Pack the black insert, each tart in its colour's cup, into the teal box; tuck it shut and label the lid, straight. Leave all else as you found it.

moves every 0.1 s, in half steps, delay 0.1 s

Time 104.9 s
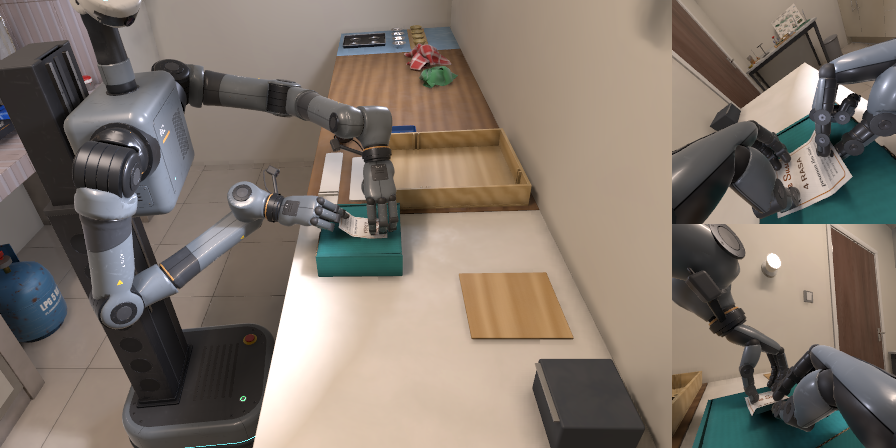C535 R491657477580557519553450431000t516534624i524550624m506545565r487542559e371675437 L510661476499600498489502599034t517479623i526428624m506429624r485428621e455620570

R504504498501500513500t501491499m500499507r500499505e521504497 L499484502t499500501m500498501
R503502499502500508500t501492499m500500506r500499505 L479480503
Rt501494499m500500504r500500504 L461490505t499500500m500500499
Rt501496500r500500503 L465520505t500500499
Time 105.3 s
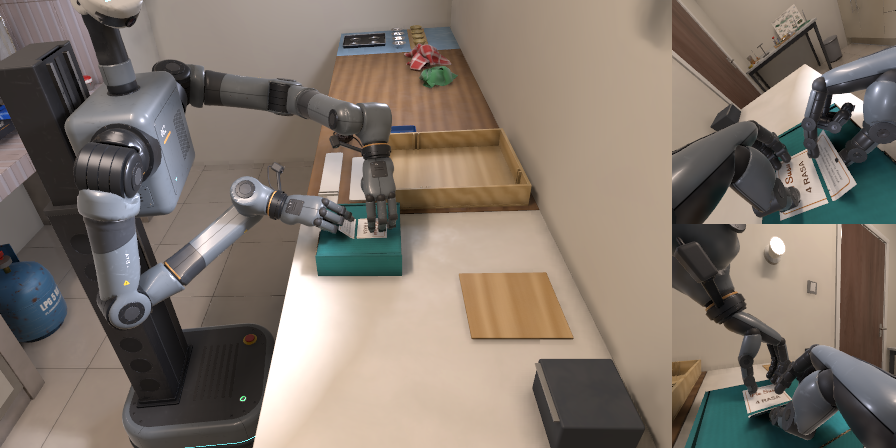C535 R492659476574564520557456431010t516526623i525561625m506543572r487541563e374676437 L508658476498600499489501599035t516479624i526428624m506427625r485428621e455620572

R499500502t501498500m500500502 L483542503
L496536499
Rt501501501 Lt500499500
Rt501502501 Lt500497500i500501500
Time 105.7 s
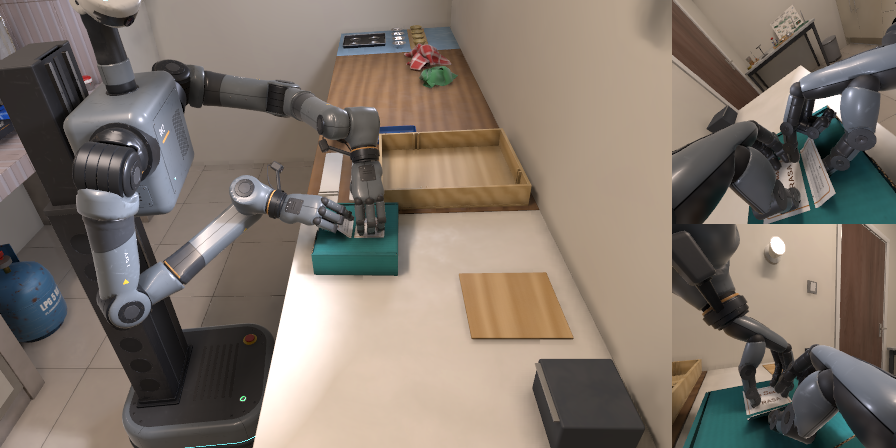C535 R492658476574564520557456431013t517522623i525562625m506543575r487541566e374676438 L503661477499600498489502599035t517480623i526428624m506428624r485428621e453622574

Lt501491499i500504499m500501500
Rt500502500 Lt501485498i499507499m500503500
Rt500502500 Lt501484497i499508498
R507504497t499502500 Li500505499
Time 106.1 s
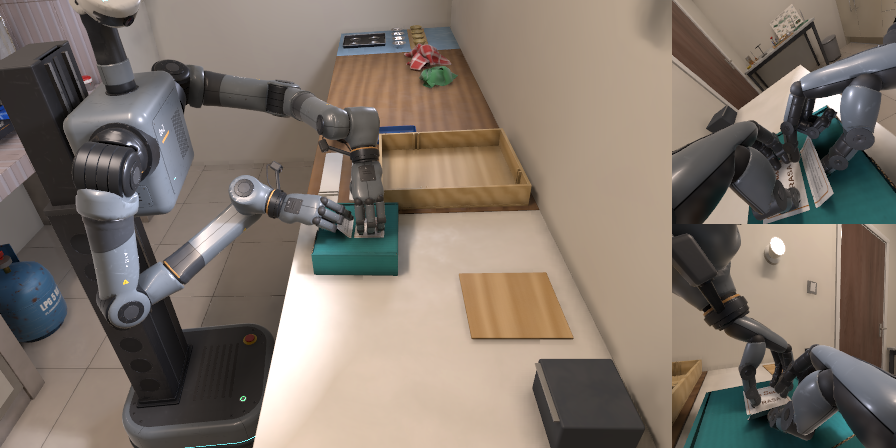C535 R491658476574564520557456431011t518525624i525562625m506544575r487541566e374676438 L503661477499600499489501599032t517479623i525432624m506429624r485428621e453622574

R508504496 Lt501489498i500500501
Rt499501500 L502524497t500497500i500497501m500500501
R506506494 Lt500504502i500495502m500498502
Rt498502500 Li500496502m500499502r501508500
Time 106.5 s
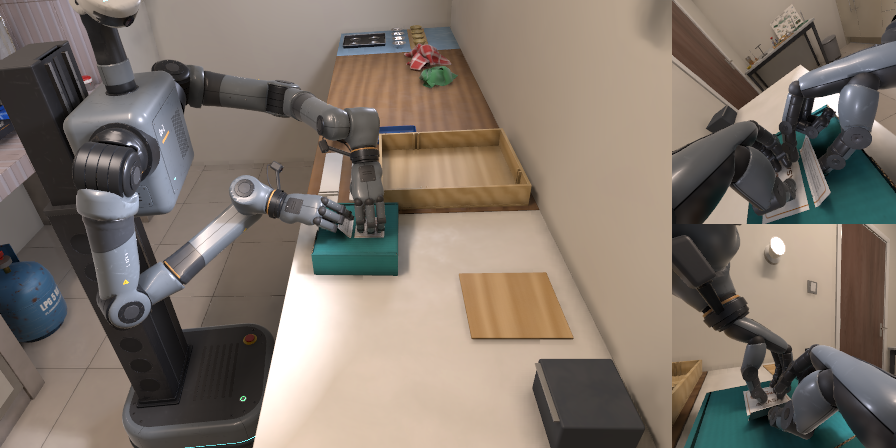C535 R492658476574564520557456431010t518525624i525562625m506544575r487541566e374676438 L503661477499600498489502599017t517468621i525437623m506433623r485428621e453622574

Lt500505502i500496501
R505504496498502503500 Lt499506502m500498501
R502506497499502509500e513500499 L500526500t499507502i500495501
R501508498502500516500t497503500e518500495 L502528501
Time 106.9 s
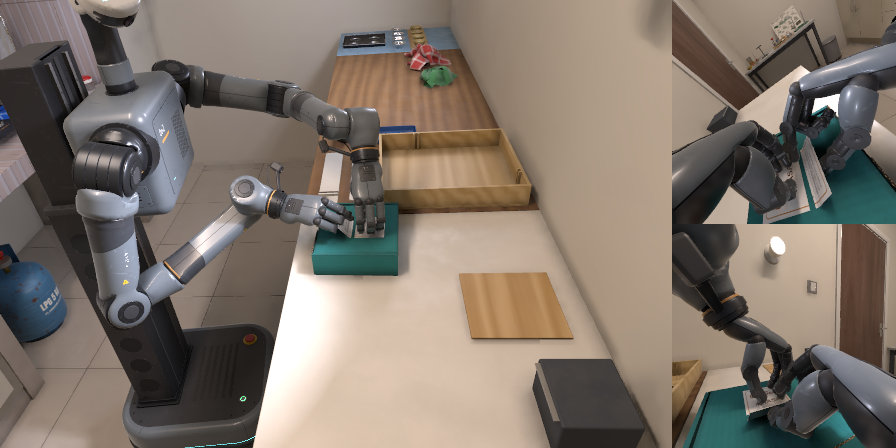C535 R492658476574565519557456431011t518525624i525562625m506544575r487541566e374676438 L503661477499600498489502599018t517469622i525435624m506434623r486435621e453623574

R498506499502500518500t500502500e521502497
R497506501500500517500t501502500
R497504501500500517500t501503500e518504510
R497502501502500516500
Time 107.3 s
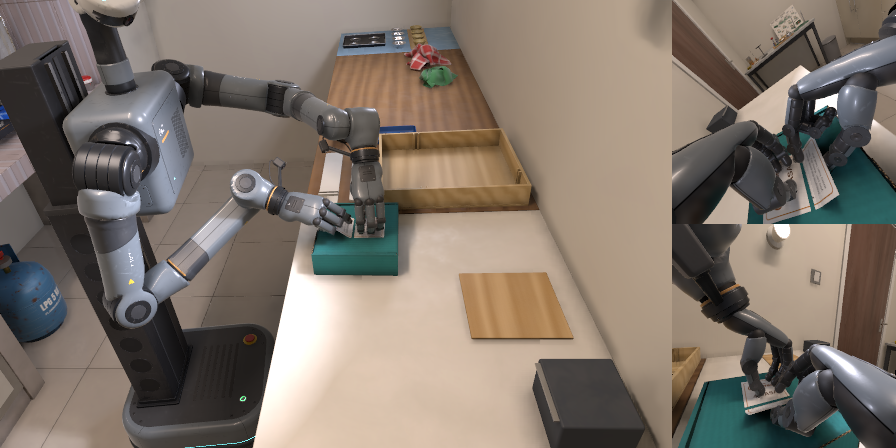C535 R490660476566572520561463430008t516528624i525562625m506544575r487541566e378676438 L503661476499600498489502599019t517469622i525435624m506433623r486436621e453622574

R496502499500500510500
R494502498 L501528503i500496501
hold
R501502498 Lt499507502
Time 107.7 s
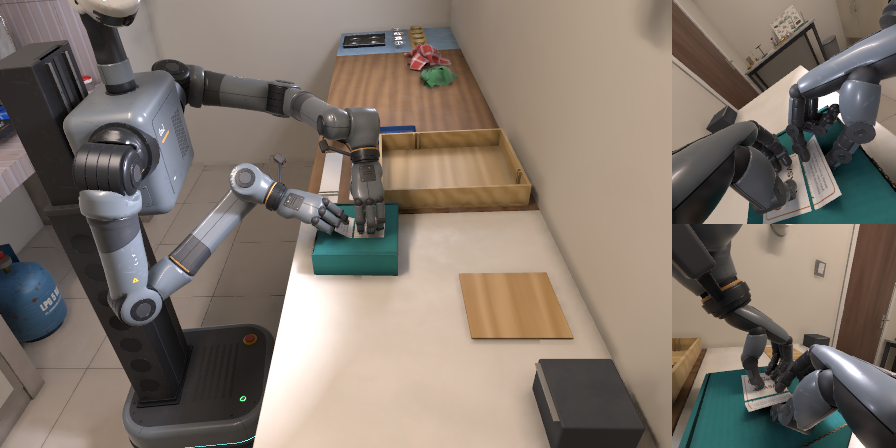C535 R488660476561577520564468430005t517531624i525562625m506544575r487541566e379676439 L503661476499600498489502599019t517469622i525435624m506433623r486436621e453622574

hold
hold
R497502501
R490502500
R484500502
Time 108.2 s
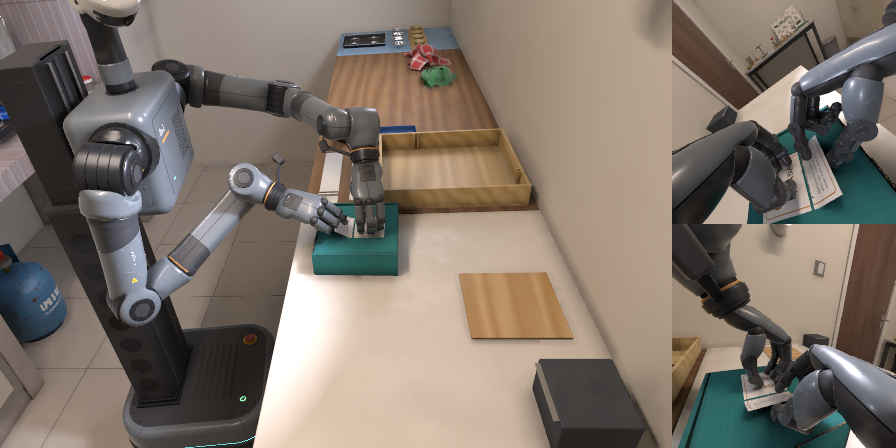C535 R487660476561577520564468430005t517531624i525562625m506544575r487541566e378676439 L503661477499600498489502599019t517469622i525435624m506433623r486436621e453622574

R481492497
R474472478
R473456458 L501526503
R497456440499500504500 L496510507502504501500
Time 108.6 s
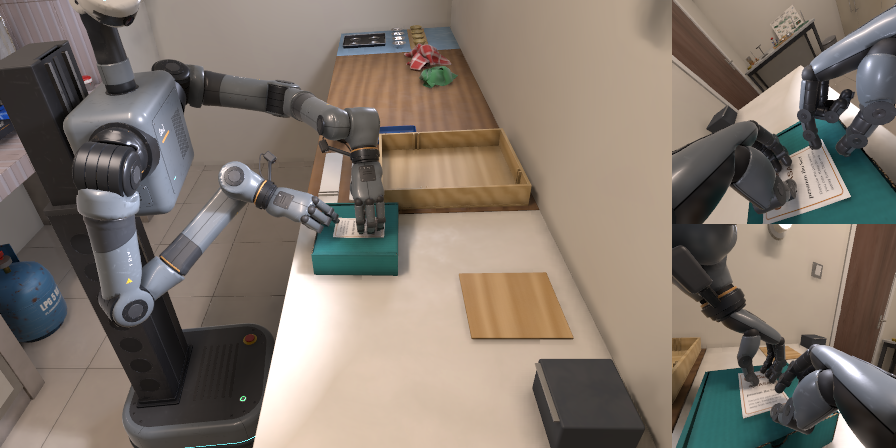C535 R482657475561577520564468430005t517531624i525562625m506544575r487541566e375676438 L503661477499600498489502599019t517469622i525434624m506433623r486436621e453622574

R524464432500500507500e520508523 L492490509502506501500
R540464426500500507500e524512593 L472482510t500508501i500495500m500496501r499492500
R544464417499500509500e548510597 L440482510t500504500i500498500m500498501r499493500
R545462412500500510500e584504515 L438500509498502499500t500503500i500497500m500497501r499493500
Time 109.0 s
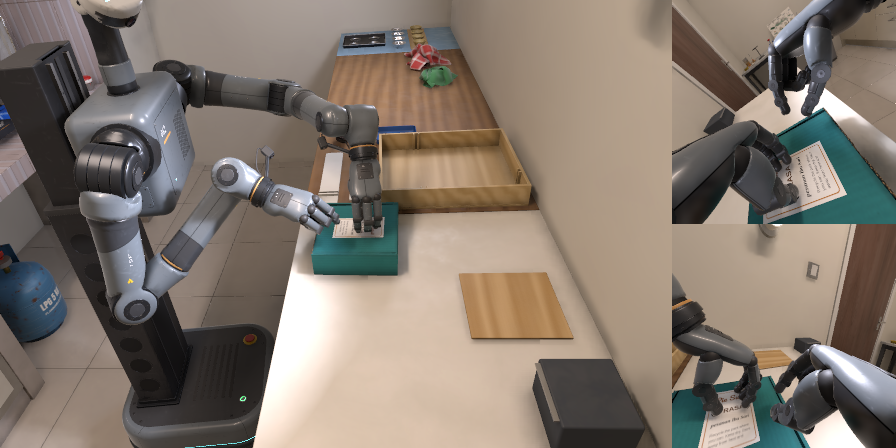C535 R485648460557579521566471430005t517531624i525562625m506544575r487541566e377677445 L500659478499600499492501600029t517475624i526431625m506431624r486435621e453622577

R549462410502502508500e602496431 L467524502m500499500
R552464405500502507500e597484404 L492532497i500499500
R552464405499502509500e588478427 L499516497501500503500
R537470431500502507500e563480463
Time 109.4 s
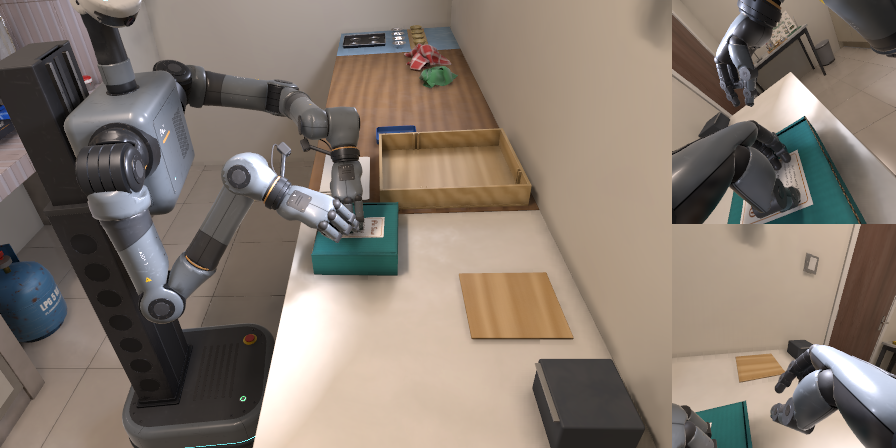C535 R495640441552583522568476430005t517531624i525562625m506544575r487541566e396676438 L492661479500600498493502600035t517480624i526428625m506428624r485428621e451624582

R517486471e528492487 L500512500
Lt501498500
hold
L501512503
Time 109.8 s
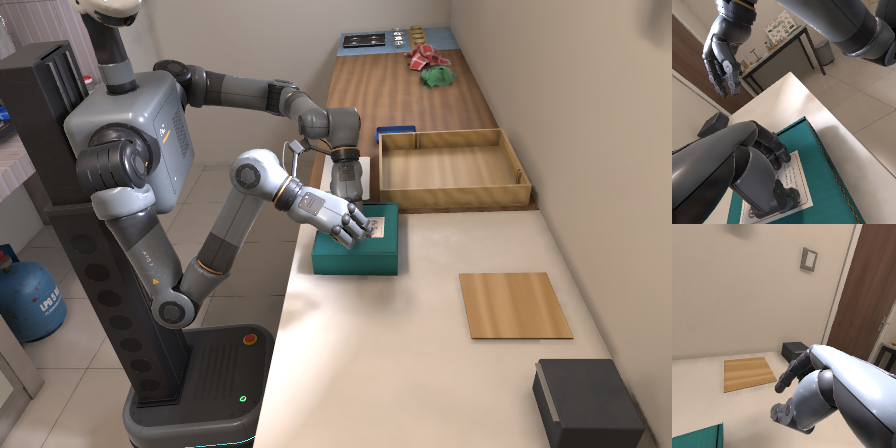C535 R500636432549584522568479430005t517531624i525562625m506544575r487541566e405674433 L492661479499600499492501600035t516479624i526428625m506428624r485428621e451624581

Lm500499501
R502502501
R501502503 L500512500t502498500
hold
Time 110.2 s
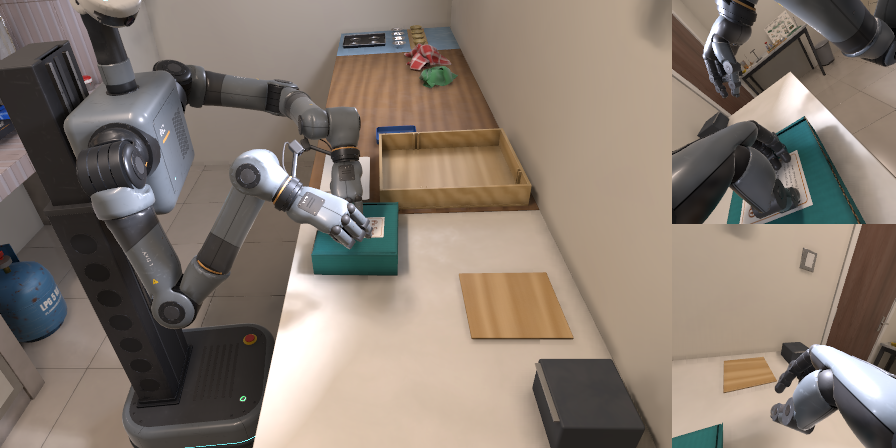C535 R500636432549584521568478430005t517531624i525562625m506544575r487541566e405674433 L492661479499600499493501600035t516479624i526428625m506428624r485428621e451624581

hold
Rt500501500 L500508500i500499500m500499501r500499500
Rt500495500i500505500 L502478501t502504500i501494500m500492501r499494500
Rt500490500i501511500 L501448506t502512500i501488500m500485500r499488500
Rt500484500i501515500 L505432525t500513500i501489500r499489500
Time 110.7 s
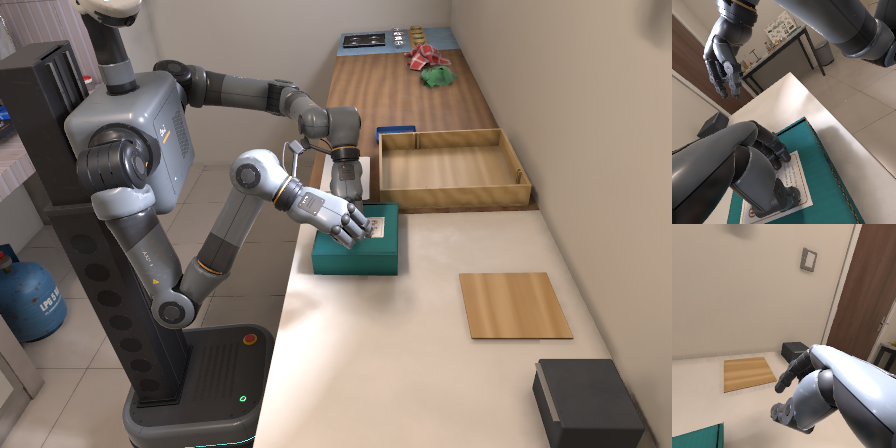C535 R500637432549584522568479430006t517531624i525562625m506544575r487541566e405674434 L492660479498600499493501600036t518479624i526427625m506426625r485426621e451624581

Rt500482500i502517500 L510438550t499509500m500493499
Rt500486500i501513500 L516450573i500497500m500499500e488470550
Ri501508499 L521458591e481476557
L520460598e475482558
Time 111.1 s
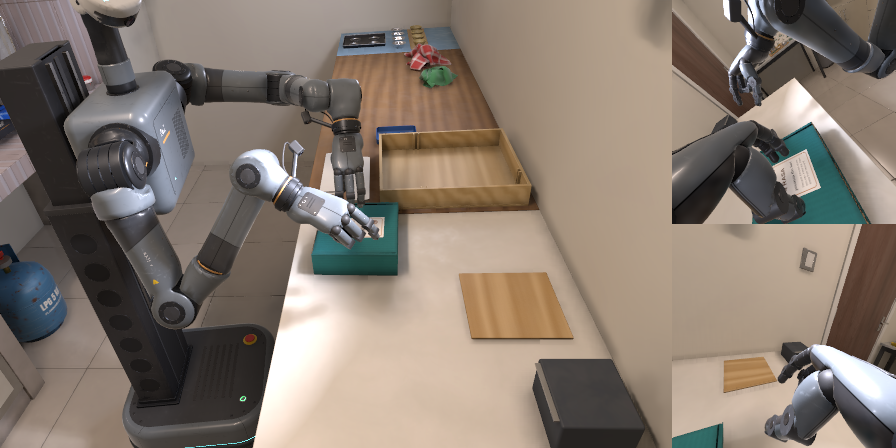C535 R500636432549584522568479430034t517512624i527581626m506544575r487541566e405674434 L494647489499600498493502600060t518491624i527416625m506414625r484416621e450618588

L519460600
L520460598
L522460599
L522460599
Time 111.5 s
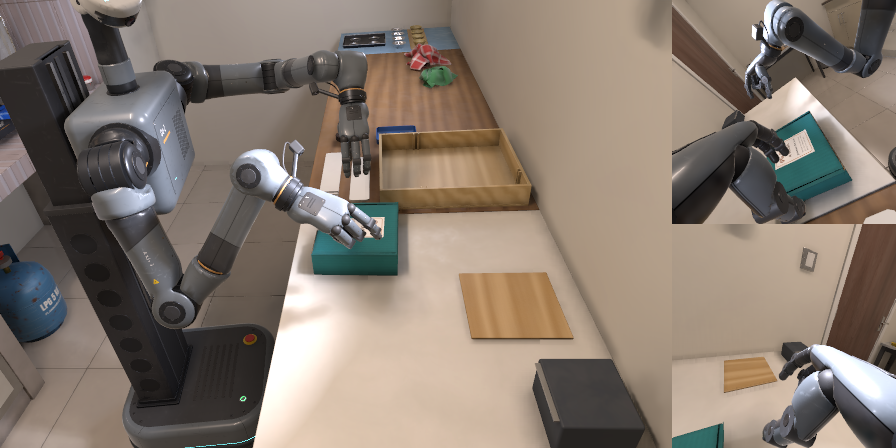C535 R500637432549584522568479430039t517508624i527584625m506544575r487541566e405674434 L498638510499600498492502600060t517491624i527415625m506415625r484415621e444614600

L519464593
L511478556
L504492519
R499502497 L503500499
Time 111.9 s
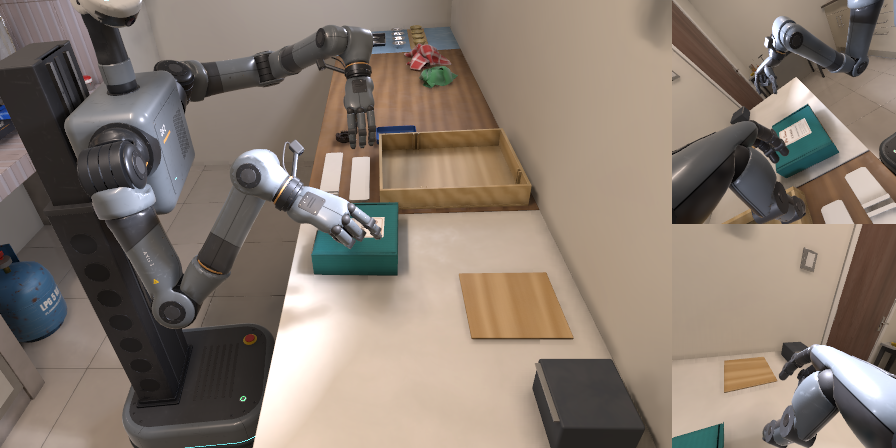C535 R500636433549584522568478430039t517508624i527584625m506544575r487541566e405674434 L502631528499600498492502600060t517491624i527415625m506415625r484415621e439611607

L502500497
hold
L499500502
hold
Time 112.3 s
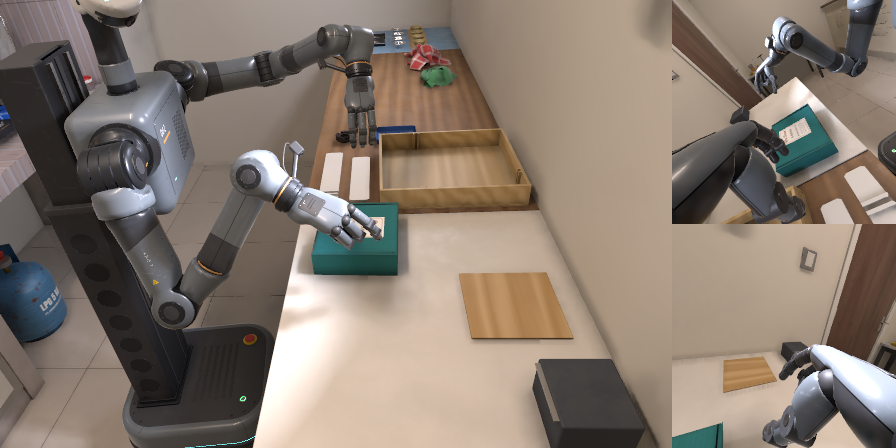C535 R500637432549584522568479430039t517508624i527584625m506544575r487541566e404674434 L502631528498600498493501600060t517491624i527415625m506415625r484415621e440611607

hold
hold
hold
hold
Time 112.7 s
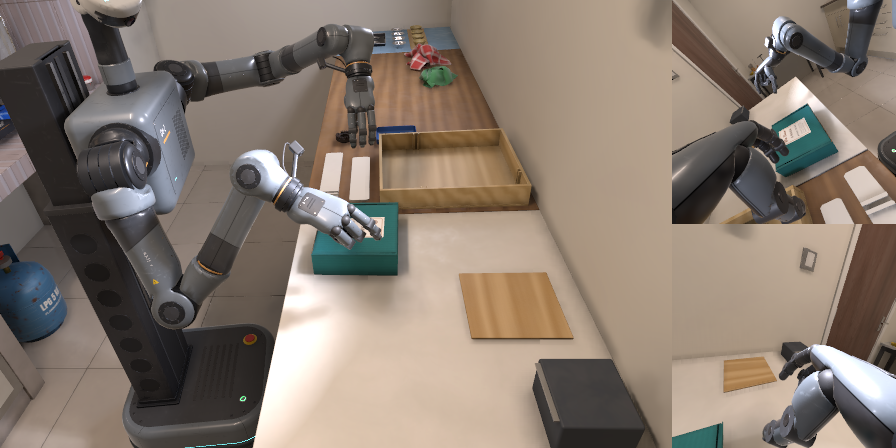C535 R500637432549584522568479430039t517508624i527584625m506544575r487541566e404674434 L502631528499600499493501600060t517491624i527415625m506415625r484415621e440611607

hold
hold
hold
hold
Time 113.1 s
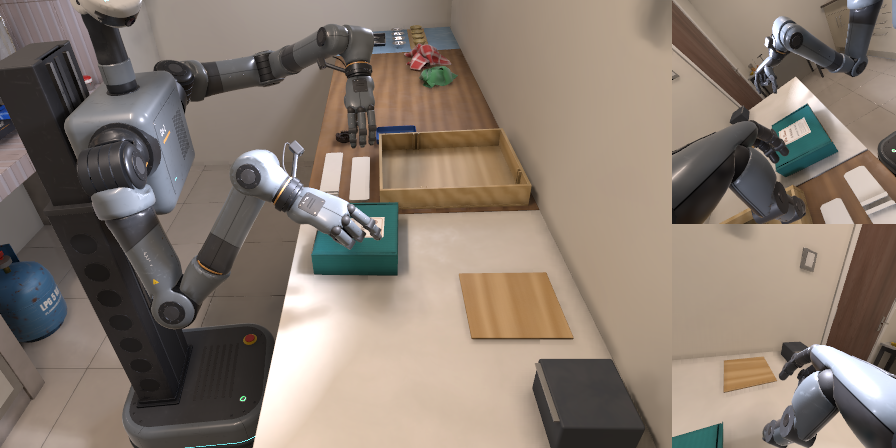C535 R500637432549584522568478430039t517508624i527584625m506544575r487541566e404674434 L502631528499600498493501600060t517491624i527415625m506415625r484415621e440611607

done
